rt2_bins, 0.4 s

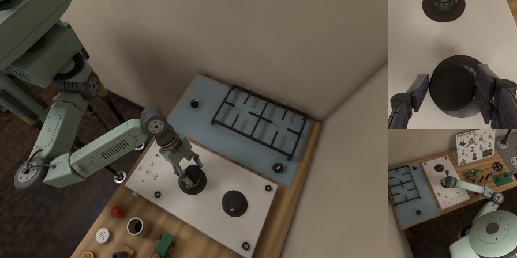R 734 -118 101, 52 -16 -84, -29 -96 0, 58. Base. Camera 835 -303 835, -19 41 -89, 92 39 -2

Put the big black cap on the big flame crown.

0 130 118 123 128 128 126 142 128 128 128
